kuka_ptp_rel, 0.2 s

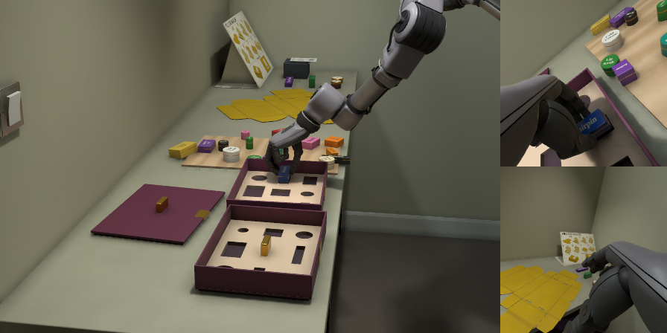R joints -18 10 137 20 -55 21, 431 -227 334, 38 42 -82, 92 -14 36, 96, tips 15 -12 123, 26 105 124, 5 106 125, -16 106 122, -40 102 103. L joints -43 33 86 -25 -28 92, 183 531 41, 0 0 -100, -71 -70 0, 22, tips 15 -28 124, 22 -65 125, 5 -65 126, -12 -42 56, -28 -39 51. Torso joints 648. Base. Camera -1207 1639 676, 77 -55 -33, -58 -81 0

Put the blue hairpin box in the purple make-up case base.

L: PTP_REL {A1 0.21, A2 -0.19, A3 -0.30, A4 -0.11, A5 0.16, A6 -0.09}
L: GRIP(7.0)
